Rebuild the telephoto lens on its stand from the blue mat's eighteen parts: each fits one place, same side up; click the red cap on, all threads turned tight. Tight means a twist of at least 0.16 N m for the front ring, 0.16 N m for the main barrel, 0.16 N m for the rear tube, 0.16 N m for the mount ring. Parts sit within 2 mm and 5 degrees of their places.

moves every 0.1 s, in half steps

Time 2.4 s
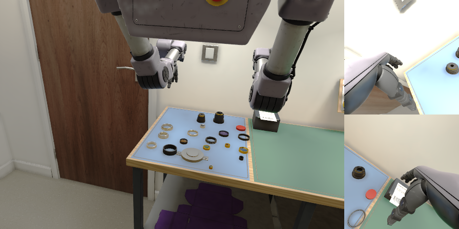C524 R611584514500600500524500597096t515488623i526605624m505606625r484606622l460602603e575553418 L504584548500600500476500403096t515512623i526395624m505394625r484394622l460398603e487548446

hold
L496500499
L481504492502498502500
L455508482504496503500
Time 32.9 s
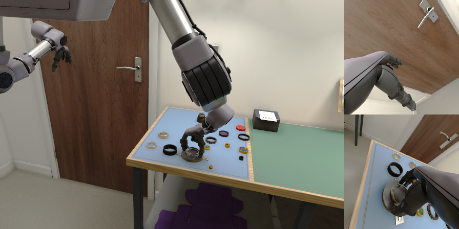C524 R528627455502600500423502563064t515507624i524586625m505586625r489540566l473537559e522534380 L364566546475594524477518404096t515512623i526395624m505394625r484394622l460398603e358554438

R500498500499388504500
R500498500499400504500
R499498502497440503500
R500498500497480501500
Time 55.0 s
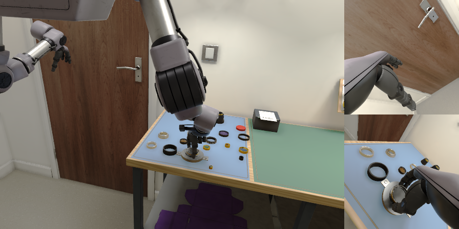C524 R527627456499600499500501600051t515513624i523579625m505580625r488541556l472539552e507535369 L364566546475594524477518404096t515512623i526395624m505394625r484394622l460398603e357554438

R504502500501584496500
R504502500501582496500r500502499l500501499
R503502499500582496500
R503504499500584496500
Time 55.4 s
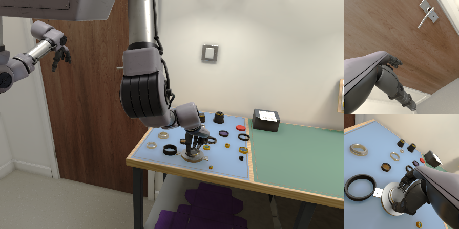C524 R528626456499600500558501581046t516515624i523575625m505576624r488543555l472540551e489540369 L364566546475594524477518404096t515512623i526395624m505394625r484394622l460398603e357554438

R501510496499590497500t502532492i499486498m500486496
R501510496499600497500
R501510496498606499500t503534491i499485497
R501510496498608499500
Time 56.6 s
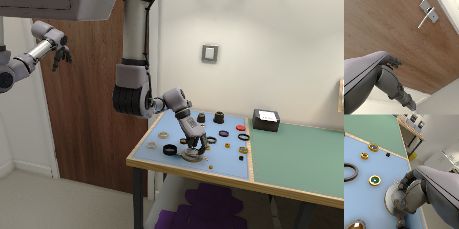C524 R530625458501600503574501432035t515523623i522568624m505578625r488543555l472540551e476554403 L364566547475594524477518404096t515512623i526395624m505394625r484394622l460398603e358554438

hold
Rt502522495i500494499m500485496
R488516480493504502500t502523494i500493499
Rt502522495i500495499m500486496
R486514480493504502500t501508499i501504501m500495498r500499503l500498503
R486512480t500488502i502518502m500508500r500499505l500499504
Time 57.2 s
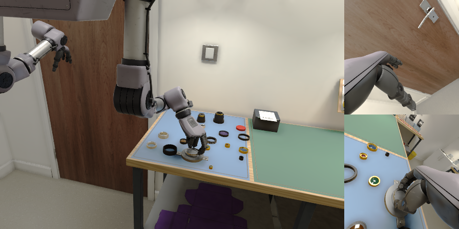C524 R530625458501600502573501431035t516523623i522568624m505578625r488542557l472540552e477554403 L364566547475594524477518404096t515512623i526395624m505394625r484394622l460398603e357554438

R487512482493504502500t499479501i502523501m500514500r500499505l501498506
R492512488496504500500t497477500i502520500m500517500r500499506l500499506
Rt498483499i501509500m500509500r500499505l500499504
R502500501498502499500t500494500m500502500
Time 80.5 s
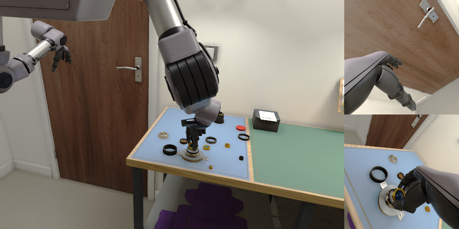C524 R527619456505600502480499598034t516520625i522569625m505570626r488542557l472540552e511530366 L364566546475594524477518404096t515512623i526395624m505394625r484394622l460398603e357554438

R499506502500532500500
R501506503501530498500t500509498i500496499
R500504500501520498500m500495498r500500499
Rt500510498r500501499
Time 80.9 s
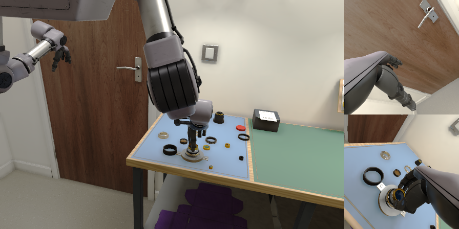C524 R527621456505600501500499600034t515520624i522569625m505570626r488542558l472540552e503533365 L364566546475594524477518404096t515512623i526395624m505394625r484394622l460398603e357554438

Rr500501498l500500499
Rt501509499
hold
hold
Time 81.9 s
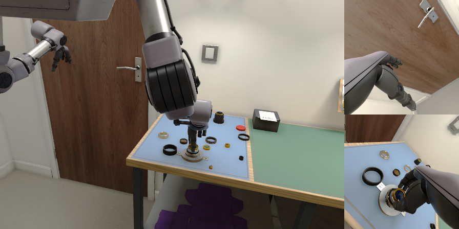C524 R527621456506600501502499600037t515518624i523570625m505571625r488543556l472540551e503533365 L364566546475594524477518404096t515512623i526395624m505394625r484394622l460398603e357554438

R500490500t500495500i500505500m500505500r500500501l500500501
R499484502t500492500i501510500m500509500r500498505l500499504
R495480518499502502500t500490500i501512500m500512500r500497506l501498505
R490478537t500492500i501510500m500510500r500498507l500498506
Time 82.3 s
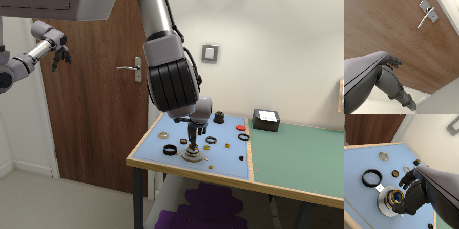C524 R527617457505600500502500600054t515511624i523580625m505580625r489541560l473539555e503532365 L364566546475594524477518404096t515512623i526395624m505394625r484394622l460398603e357554438

R483486562501504503500t500496500r500499505
R477496577500504504500t500499500l500500503
R473504586500504504500r500500502
R477512583499504504500
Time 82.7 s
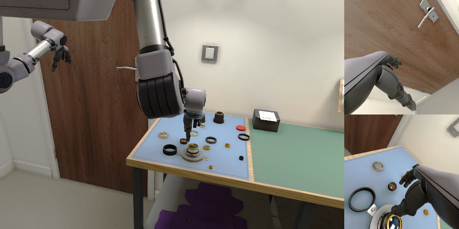C524 R522616473502600501505499600063t515507624i524585625m505586625r489540565l473538559e496543376 L364566546475594524477518404096t515512623i526395624m505394625r484394622l460398603e358554438

R480522563499504504500
R488528538
R497526514499502502500
R500518504
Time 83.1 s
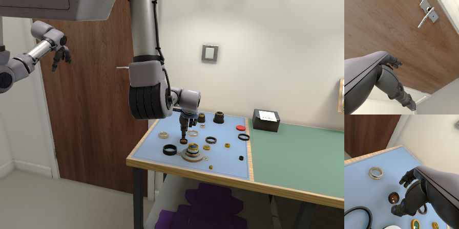C524 R519622483500600500507500600063t515507624i524585625m505586625r489540566l473538559e490549388 L364566546475594524477518404096t515512623i526395624m505394625r484394622l460398603e358554438

R502510501
R500506500
hold
hold
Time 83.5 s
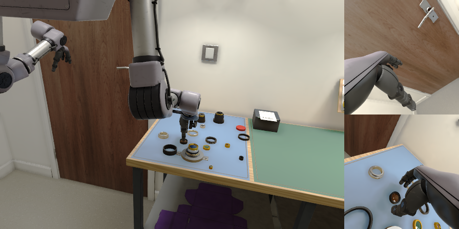C524 R520623483500600500507500600063t515507624i524585625m505586625r489540566l473538559e490549388 L364566546475594524477518404096t515512623i526395624m505394625r484394622l460398603e357554438

hold
R500508500t500503500i500496500m500496500
R499516502t500505500i500495500m500495500
R499522502i500495500m500495500
R500524500t500504500i500495500m500495500
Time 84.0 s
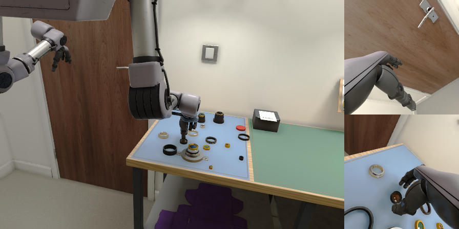C524 R520626483500600500507500600055t515511624i524581625m505581625r489540566l473538559e489550390 L364566546475594524477518404096t515512623i526395624m505394625r484394622l460398603e357554438

R500522500t500504500i500495500m500495500
R499516502t500504500i500495500m500495500
R500508500t500504500i500495500m500495500
R501504498t500504500i500495500m500495500
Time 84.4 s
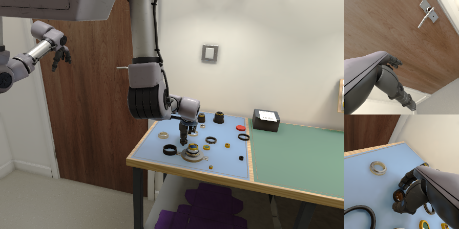C524 R519630483500600500507500600044t515516624i523575625m505575625r489540566l473538559e489551391 L364566546475594524477518404096t515512623i526395624m505394625r484394622l460398603e357554438

Rt500504500i500495500m500495500
Rt500504500i500495500m500495500
R499500502t500505500i500495500m500495500
Rt500505500i500495500m500495500
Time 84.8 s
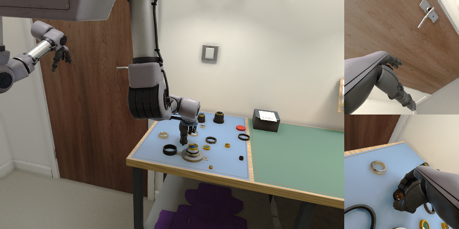C524 R519630483500600500507500600033t515520625i522568625m505569625r489540566l473538559e489551391 L364566546475594524477518404096t515512623i526395624m505394625r484394622l460398603e357554438

Rt500505500i500495500m500495500
Rt500502500i500499500m500499500
Rt500506498i500498499m500497498r500500499l500500499
Rt501511498i500497499m500496498r500500497l500500497
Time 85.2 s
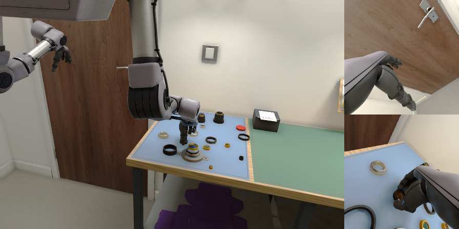C524 R519630483500600500507500600030t515522624i522567625m505567625r489540565l473538559e489551391 L364566546475594524477518404096t515512623i526395624m505394625r484394622l460398603e357554438

Rt501510498i500496499
R500492500i500495499m500495499r500500497
R501480498500498500500r500500497l500500498
R504464489500492500500l500500498
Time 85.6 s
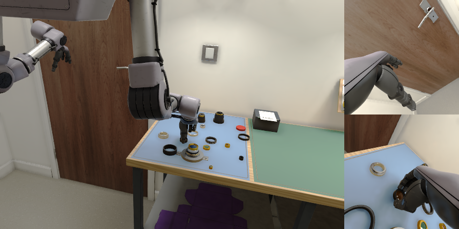C524 R519627483500600500506500600029t515522624i522567625m505567626r489540561l473538556e489550390 L364566546475594524477518404096t515512623i526395624m505394625r484394622l460398603e357554438

R507450477500484500500m500495498r500500497l500500498
R516450448501478498500l500501498
R523456423500472500500r500501497l500501498
R525464413500470500500
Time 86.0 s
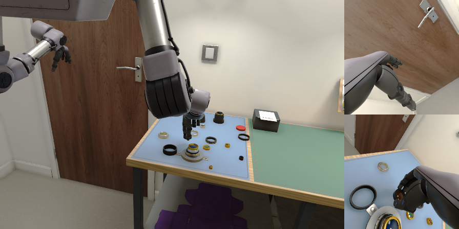C524 R523616470501600500488500599029t515522624i522566625m505567625r488541558l473539553e501542377 L364566546475594523477518404096t515512623i526395624m505394625r484394622l460398603e357554438

R525470418500472500500t500509498r500501498l500501498
R519482432499478502500
R515494450499484502500
R508506473r500501499l500501499
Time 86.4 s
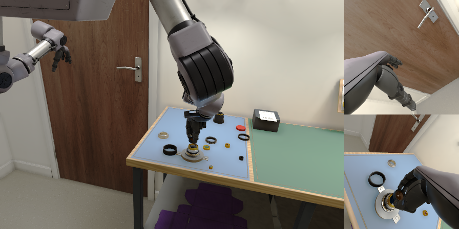C524 R527613457501600500473500596029t515522624i522566625m505567625r488541557l472540551e519525366 L364566546475594524477518404096t515512623i526395624m505394625r484394622l460398603e357554438

R502514488
R500512496
hold
R502502501
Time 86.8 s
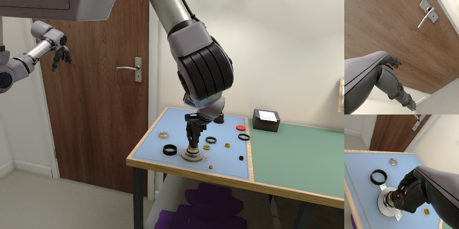C524 R527615456501600500473500596029t515522624i522566625m505567625r488542556l472540551e519525366 L364566546475594524477518404096t515512623i526395624m505394625r484394622l460398603e357554438

hold
hold
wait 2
R500506500500504500500
R500510500502512501500
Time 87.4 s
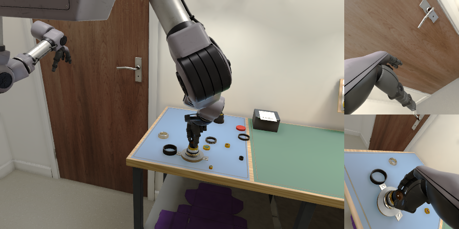C524 R527616456501600500476500597029t515522624i522566625m505567625r488542556l472540551e518526366 L364566546475594524477518404096t515512623i526395624m505394625r484394622l460398603e357554438

R500510500502520501500
R500506500500524500500
R500506500500528500500
R500506500500528500500
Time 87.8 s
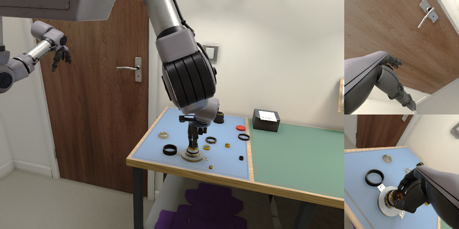C524 R527618456500600500495500600029t515522624i522566625m505567625r488542556l472540551e511529365 L364566546475594524477518404096t515512623i526395624m505394625r484394622l460398603e357554438

R499504502500518500500
R499500502
R500498500501502498500
hold
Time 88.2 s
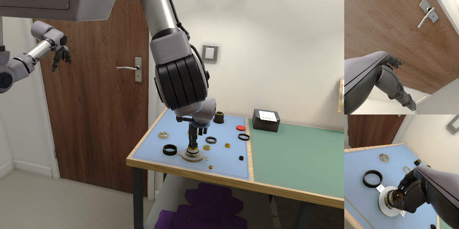C524 R527618456500600501501499600029t515522624i522566625m505567625r488542556l472540551e507531364 L364566546475594524477518404096t515512623i526395624m505394625r484394622l460398603e357554438

hold
hold
Rt501507499i500497499m500497499r500501500
R500502500t500502500i500499500m500499500r500501500
R500502500500502500500t500499500i500501500m500501500r500499500
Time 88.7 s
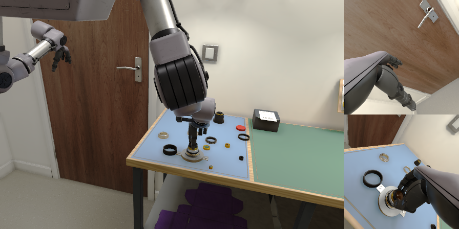C524 R527618456501600501501499600031t515521624i522567625m505567626r488543556l472540551e507531364 L364566546475594524477518404096t515512623i526395624m505394625r484394622l460398603e357554438

Rr500499500
R500498500t500499500i500501500m500501500
R500496500i500501500m500501500
R500490500t500497500i500503500m500503500
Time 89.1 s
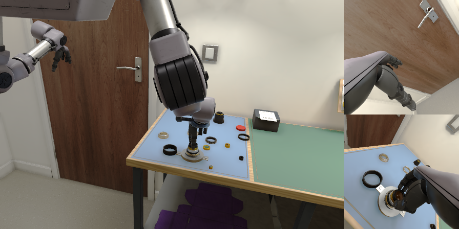C524 R527618456501600501502499600034t515520624i522568625m505569626r488542556l472540551e507531364 L364566546475594524477518404096t515512623i526395624m505394625r484394622l460398603e357554438

R503484503500498500500t500494500i501508500m500508500r500499503l500499502
R518486515500486500500t500491500i501511500m500511500r500499505l500499504
R536492533500472500500t500490500i501512500m500512500r500500506l500499504
R553508551498458499500t500494500r500499506l500499505
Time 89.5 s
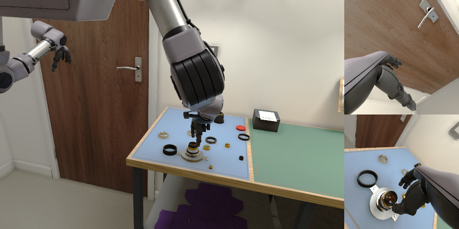C524 R533616461501600501487500599056t515510624i524581626m505582626r489541561l473539555e515529367 L364566546475594524477518404096t515512623i526395624m505394625r484394622l460398603e357554438

R560522555497452501500t500498500r500499505l500499504
R553524552499456502500t500501500l500499504
R541522539500466500500l500499502
R523520524500480500500r500500501
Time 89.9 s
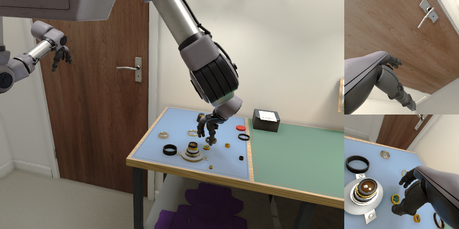C524 R543621471500600500458500591058t515510624i524583625m505584626r489540565l473538559e527533384 L364566546475594524477518404096t515512623i526395624m505394625r484394622l460398603e358554438

R511518511500492500500
R505512504
R500506500
R500502500500500500500
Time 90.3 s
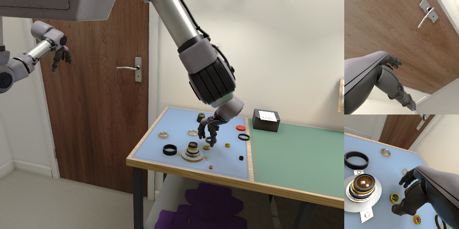C524 R544623472500600500457500590058t515510624i524583625m505584626r489540566l473538559e527535388 L364566546475594524477518404096t515512623i526395624m505394625r484394622l460398603e358554438

R500502500
hold
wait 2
R500508500t500503500i500497500m500496500
R500516500t500505500i500495500m500495500
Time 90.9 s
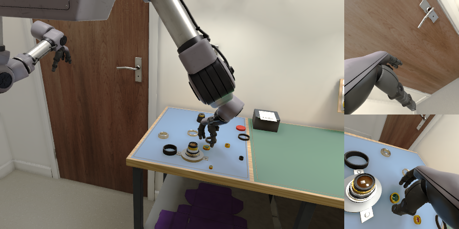C524 R544624472500600500457500590057t515511624i524583625m505583626r489540566l473538559e526536388 L364566546475594524477518404096t515512623i526395624m505394625r484394622l460398603e357554438

R499522502m500495500
R502524501t500504500i500495500m500494500
R500520500t500504500i500495500m500494500
R500516500t500504500i500495500m500494500
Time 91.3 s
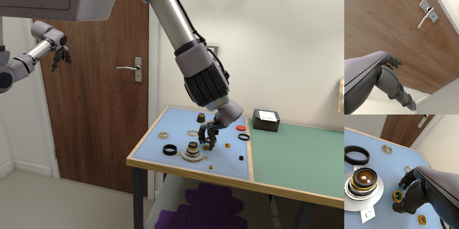C524 R544629472500600500457500590045t515516624i523576626m505575626r489540566l473538559e524538391 L364566546475594524477518404096t515512623i526395624m505394625r484394622l460398603e358554438

R500510500t500504500i499495500m500494500
R500504500t500504500i499495500m500494500
R500502500t500504500i499495500m500494500
Rt500504500i499494500m500494500
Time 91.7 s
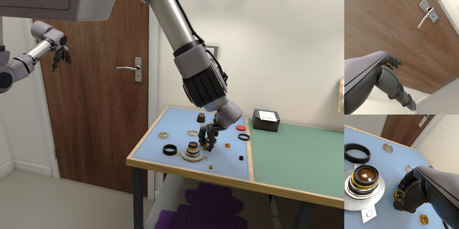C524 R544630472500600500457500590033t515521625i522570626m505568626r489540566l473538559e523539392 L364566546475594524477518404096t515512623i526395624m505394625r484394622l460398603e358554438

Rt500505500i499494500m500494500
Rt500505500i499494500m500494500
Rt500501500i499494500m500499500
Rt500503499i500498499m500498498
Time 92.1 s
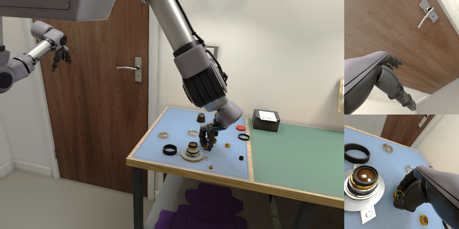C524 R544630472500600500457500590026t515522625i522564626m505564626r489540566l473538559e523539392 L364566546475594524477518404096t515512623i526395624m505394625r484394622l460398603e357554438

Rt501509498i500497499m500496498r500500498l500500499
Rt501511498r500500497l500500497
Ri500497499m500496499r500500497
R500492500t500509499r500500497l500500498
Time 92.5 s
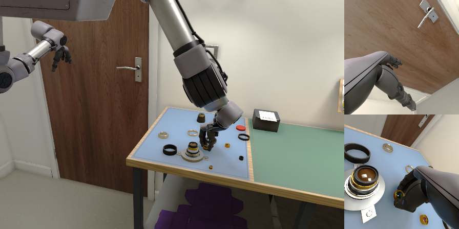C524 R544630472500600500457500590025t515524624i522564626m505564626r489540563l473538557e523539392 L364566546475594524477518404096t515512623i526395624m505394625r484394622l460398603e357554438

R500480500i500496499r500500497l500500498
R499462497500508500500m500495498r500500497l500500498
R494448493500516500500
R477438476500524500500t501508498r500501498l500501498
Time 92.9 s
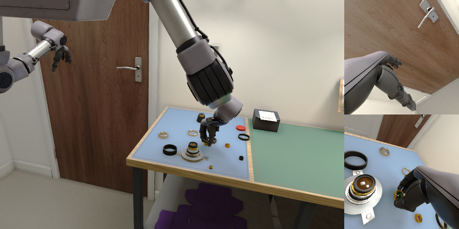C524 R543623472500600500462500592025t515524625i522564626m505564626r489540560l473538555e526535386 L364566546475594524477518404096t515512623i526395624m505394625r484394622l460398603e357554438

R457436460501530498500
R443454448501530498500
R439470447503526499500r500501499l500501499
R451486455503522499500
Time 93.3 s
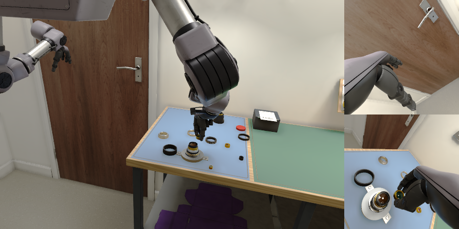C524 R533612462502600500483500598025t515524624i522564626m505563626r488541558l473539553e521526368 L364566546475594524477518404096t515512623i526395624m505394625r484394622l460398603e357554438

R464498465500516500500
R479508481500508500500
R492514493
R499512497
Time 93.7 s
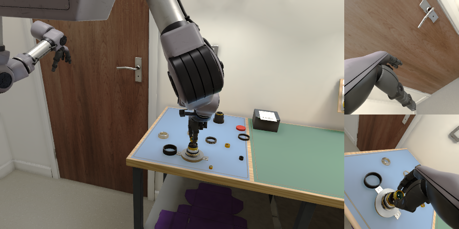C524 R527613457502600501490500600025t515524624i522564626m505563626r488542558l472539552e514526363 L364566546475594524477518404096t515512623i526395624m505394625r484394622l460398603e357554438

hold
R500502500
hold
hold
hold
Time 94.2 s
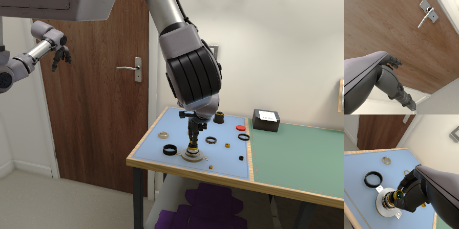C524 R527614457502600501490500600025t515524624i522564626m505563626r488542558l472539552e513527363 L364566546475594524477518404096t515512623i526395624m505394625r484394622l460398603e357554438

hold
R500506500501504503500
R500510500500510504500
R500510500501520503500
R502506501500528500500
